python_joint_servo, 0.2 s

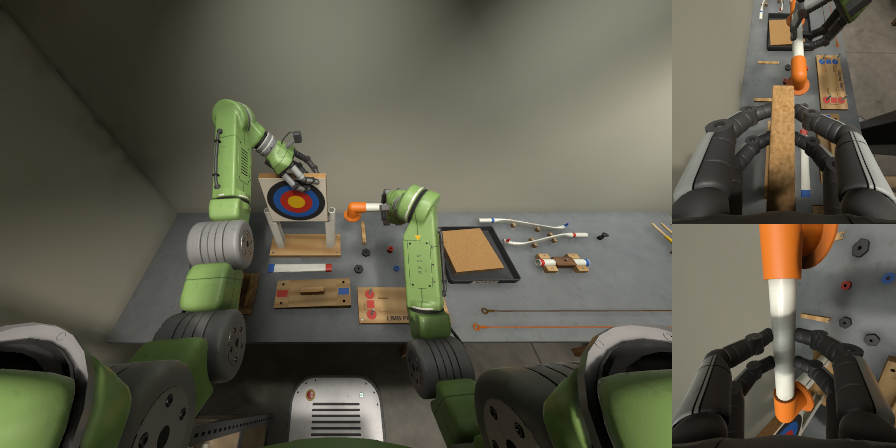R joints -4 -22 68 81 146 101 -28, 602 -170 312, 67 1 -74, -74 0 -67, 18, tips 18 -17 146, 18 17 145, -18 17 145, -18 -17 146. L joints 5 35 49 31 105 -147 74, 639 74 390, 0 -67 -74, -100 1 0, 17, tips 18 15 146, 18 -18 146, -18 -18 146, -18 15 145. Torso joints 828. Base. Head 0 52. Camera 110 0 849, 62 0 -78, 0 -100 0
right.servo_j([-0.072, -0.380, 1.181, 1.407, 2.552, 1.768, -0.494])
right.gripper.move(0.018)
right.move_thumb(0.018, -0.017, 0.146)
right.move_index(0.018, 0.017, 0.145)
right.move_middle(-0.018, 0.017, 0.145)
right.move_ring(-0.018, -0.017, 0.146)
left.servo_j([0.079, 0.618, 0.862, 0.545, 1.830, -2.558, 1.284])
left.gripper.move(0.017)
left.move_thumb(0.018, 0.015, 0.146)
left.move_index(0.018, -0.018, 0.146)
left.move_middle(-0.018, -0.018, 0.146)
left.move_ring(-0.018, 0.015, 0.145)
torso.move(0.828)
base.move(0.000, 0.000, 0.000)
head.move(0.000, 0.900)

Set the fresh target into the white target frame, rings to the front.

right.servo_j([-0.072, -0.398, 1.221, 1.387, 2.551, 1.771, -0.496])
right.gripper.move(0.003)
right.move_thumb(0.018, 0.020, 0.123)
right.move_index(0.018, -0.032, 0.107)
right.move_middle(-0.018, -0.032, 0.106)
right.move_ring(-0.018, 0.034, 0.106)
left.servo_j([0.076, 0.661, 0.753, 0.600, 1.784, -2.519, 1.245])
left.gripper.move(0.002)
left.move_thumb(0.018, -0.016, 0.128)
left.move_index(0.018, 0.027, 0.116)
left.move_middle(-0.018, 0.025, 0.118)
left.move_ring(-0.018, -0.025, 0.119)
torso.move(0.824)
